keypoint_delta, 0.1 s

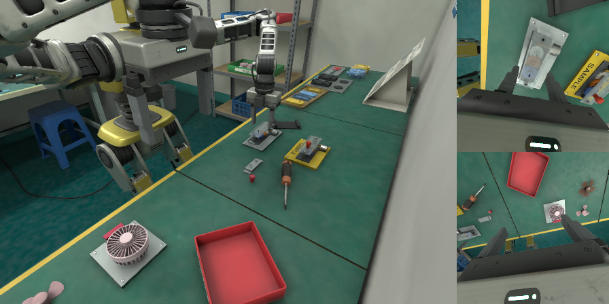R -79 171 343, 0 100 0, -61 0 -79, 110. L 118 413 795, 0 100 0, 87 0 -50, 55. Base. Camera 485, -1 56 83, 100 1 0

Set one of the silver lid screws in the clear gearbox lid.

R500500500 L495492476485499530516499469
